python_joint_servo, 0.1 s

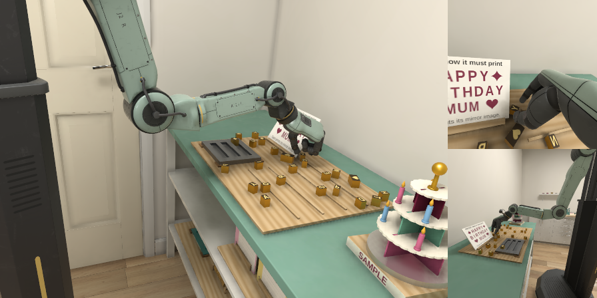R joints 17 9 90 -9 -55 47, 673 -173 55, 35 21 -91, 58 -81 4, 13, tips 20 34 149, 20 79 150, 8 53 89, -13 49 79. Torso joints 716. Base. Camera -246 -674 452, 68 63 -38, 70 -71 6
arm.servo_j([0.299, 0.164, 1.566, -0.150, -0.958, 0.819])
arm.gripper.move(0.013)
arm.move_thumb(0.020, 0.034, 0.149)
arm.move_index(0.020, 0.079, 0.150)
arm.move_middle(0.008, 0.053, 0.089)
arm.move_ring(-0.013, 0.049, 0.079)
torso.move(0.716)
base.move(0.000, 0.000, 0.000)

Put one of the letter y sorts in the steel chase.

arm.servo_j([0.291, 0.174, 1.527, -0.144, -0.929, 0.824])
arm.gripper.move(0.010)
arm.move_thumb(0.019, 0.036, 0.148)
arm.move_index(0.021, 0.076, 0.150)
arm.move_middle(0.007, 0.053, 0.090)
arm.move_ring(-0.013, 0.049, 0.078)
